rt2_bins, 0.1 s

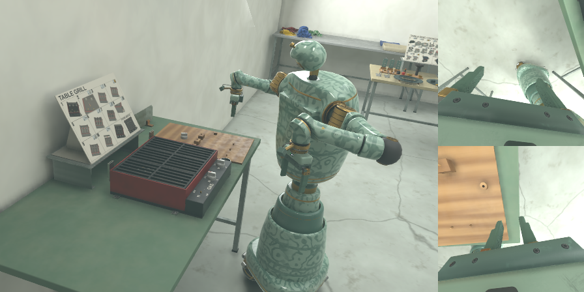R 186 -519 130, 0 0 -100, -52 -85 0, 34. L 385 400 234, 1 0 -100, 1 -100 0, 110. Base. Camera 1174 1433 925, -39 -82 -42, -92 38 10

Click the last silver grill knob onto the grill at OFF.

0 128 128 128 128 128 128 177 128 128 128 128 128 128 0 132 125 131
